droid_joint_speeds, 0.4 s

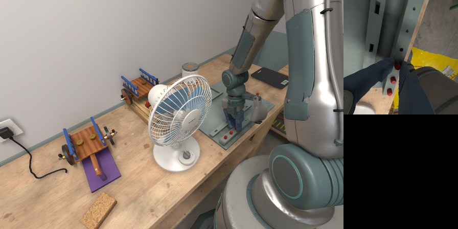R joints 42 34 128 -17 35 -108, 258 -265 55, -31 5 -95, -94 15 31, 18. Torso joints 273. Base. Camera 131 303 658, 49 -52 -70, -75 -66 -4

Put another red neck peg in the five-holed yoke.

[0.00, 0.00, 0.00, 0.00, 0.00, 0.00, 0.88, 0.000, 0.000, 0.000, 0.000]
